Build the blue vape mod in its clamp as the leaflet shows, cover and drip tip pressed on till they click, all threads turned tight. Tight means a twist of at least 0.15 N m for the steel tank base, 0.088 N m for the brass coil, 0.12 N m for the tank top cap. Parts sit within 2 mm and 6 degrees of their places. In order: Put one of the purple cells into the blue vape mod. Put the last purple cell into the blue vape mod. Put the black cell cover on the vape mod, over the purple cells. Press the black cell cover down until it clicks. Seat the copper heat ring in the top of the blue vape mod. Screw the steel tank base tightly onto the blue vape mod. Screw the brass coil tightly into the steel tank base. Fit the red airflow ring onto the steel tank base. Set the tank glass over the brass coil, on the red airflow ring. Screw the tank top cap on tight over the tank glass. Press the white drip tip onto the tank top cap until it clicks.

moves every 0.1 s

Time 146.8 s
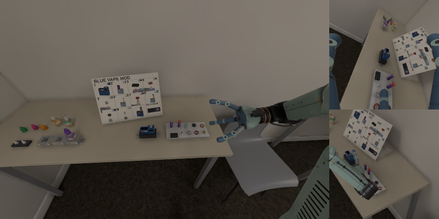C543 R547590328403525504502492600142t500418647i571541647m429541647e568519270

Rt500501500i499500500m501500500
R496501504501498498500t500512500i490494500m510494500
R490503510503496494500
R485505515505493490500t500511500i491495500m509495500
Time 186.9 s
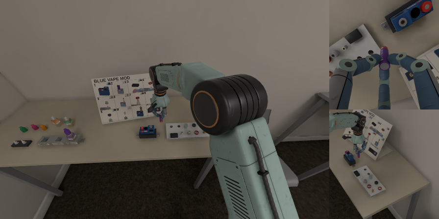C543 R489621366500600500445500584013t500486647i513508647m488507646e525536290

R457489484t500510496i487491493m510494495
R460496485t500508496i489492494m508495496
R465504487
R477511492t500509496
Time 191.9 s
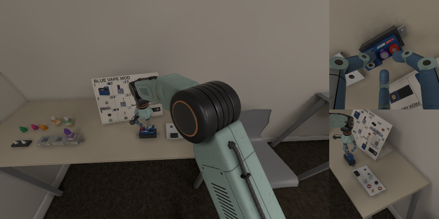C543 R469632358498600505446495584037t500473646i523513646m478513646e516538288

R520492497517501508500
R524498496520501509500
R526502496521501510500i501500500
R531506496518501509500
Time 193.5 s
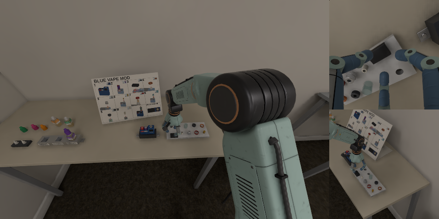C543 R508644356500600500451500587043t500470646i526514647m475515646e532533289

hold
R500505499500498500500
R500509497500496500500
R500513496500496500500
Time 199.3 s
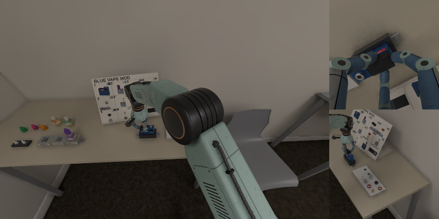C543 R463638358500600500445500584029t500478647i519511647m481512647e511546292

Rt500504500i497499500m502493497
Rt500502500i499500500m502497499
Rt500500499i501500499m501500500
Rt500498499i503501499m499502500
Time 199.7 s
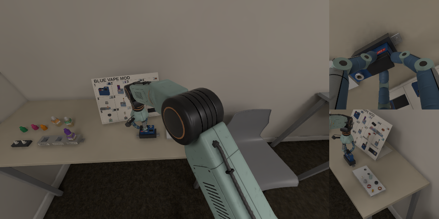C543 R463638358500600500445500584029t500478648i518511647m480511647e511546292

Rt500496499i505502500m497503500
Rt500494499i505503500m495503500
Rm496501500
Rt500498500m498500500
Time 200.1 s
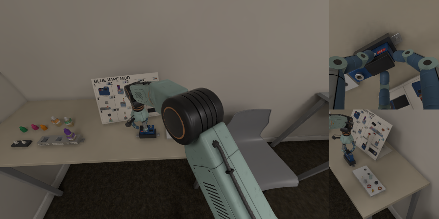C543 R463638358500600500445500584039t500472647i523513647m476515647e511546292

Rm500499500
Rt500501500
hold
R500498500
R500494500
R500491500
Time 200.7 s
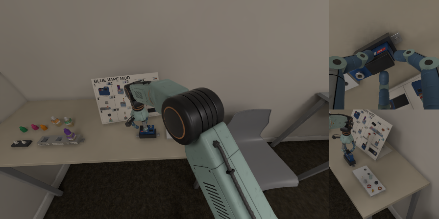C543 R463638358500600500445500584040t500472647i524514647m476514647e511545292

R500490500
R500492500
R500496500
hold
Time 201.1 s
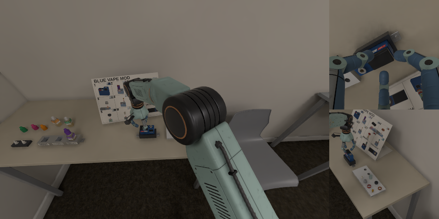C543 R463634358500600500445500584039t500472647i524514647m476514647e512544291

hold
Rt500511500i491495500m510494500
R501500500t500512500i490494500m511494500
R502500500t500512500i490494500
R503500500t500504499i494497498m506497498
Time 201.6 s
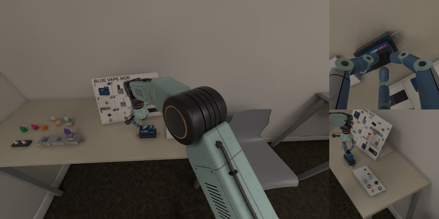C543 R464634358500600500445500584019t500483647i516509647m485509647e512544291

R503500501t500503500i497498500m503498500
R503500501t500503499i496498498m505497498
Rt500501500i499500500m501500500
R502500500
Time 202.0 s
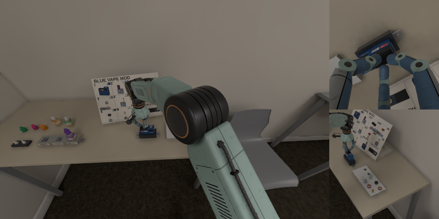C543 R465634358500600500445500584011t500486646i512507646m489507646e512544291

R502502500i501501501m498501501
R501504500i501500501
R500505500
R500505500
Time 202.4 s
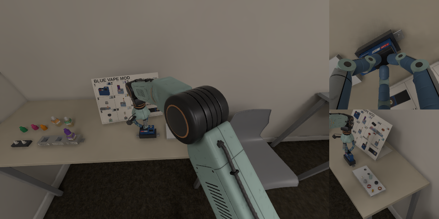C543 R465635358500600500445500584013t500486646i512507646m488507646e512544291

R500506499
R500508499
R500510499
R500512500t500500501
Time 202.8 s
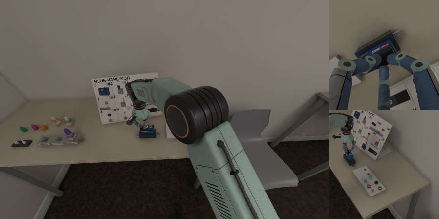C543 R465635359500600501445499584013t500486646i512507646m488507646e512544292

R500515500
R500517500
R499501501500500500500t500502499i496497498m504497498
R500500501t500506497i492495496m508495496
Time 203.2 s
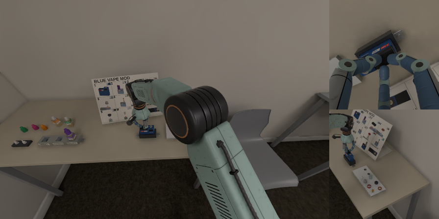C543 R465635359500600500445500584012t500487646i512507646m488507646e512544292

R500501501500500500500t500507497i491494495m510494495
hold
Ri496498498m504498498
hold
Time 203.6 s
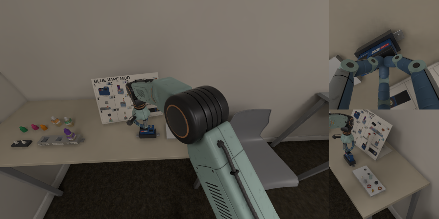C543 R465636358500600500445500584000t500491644i507503643m494503643e513544291

R502498500t500494502i506504503m494504503
R508492499500499500500
R516487499500497500500t500495502
R530484499499492500500
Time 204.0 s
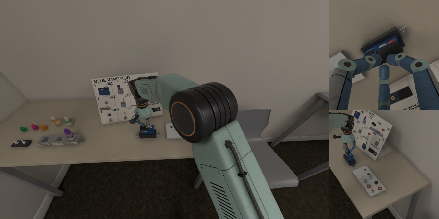C543 R471632358500600500442500581012t500486646i512507646m489507646e515541290

R542484500499489499500
R546486500500488499500
R543489500500489500500
R533495499500492500500
